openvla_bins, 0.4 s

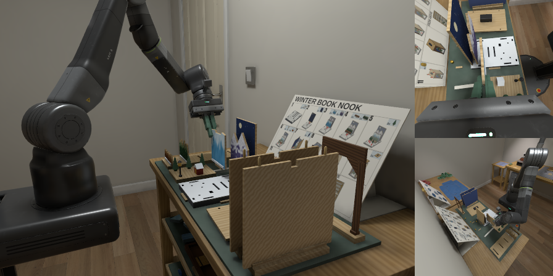R 18 -16 969, 24 92 -31, -93 12 -35, 5. Base. Camera 377, -3 -97 -24

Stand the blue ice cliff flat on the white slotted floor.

148 145 79 128 128 128 1 128 128 128
